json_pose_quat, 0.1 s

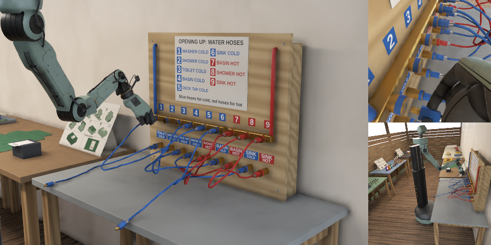R 596 424 234, 32 43 -84, 43 -86 -28, 7, tips 22 35 131, 25 67 131, 8 55 75, -14 52 66. Base. Camera 158 -1727 683, 27 94 -20, 96 -28 -1
{"arm": {"position": [0.596, 0.424, 0.234], "rotation": [0.189, -0.941, -0.186, -0.210], "gripper": 0.007, "thumb": [0.022, 0.035, 0.131], "index": [0.025, 0.067, 0.131], "middle": [0.008, 0.055, 0.075], "ring": [-0.014, 0.052, 0.066]}, "base": [0.000, 0.000, 0.000]}

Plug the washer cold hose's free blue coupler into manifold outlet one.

{"arm": {"position": [0.602, 0.426, 0.234], "gripper": 0.000, "thumb": [0.024, 0.047, 0.123], "index": [0.027, 0.055, 0.125], "ring": [-0.014, 0.052, 0.067]}}
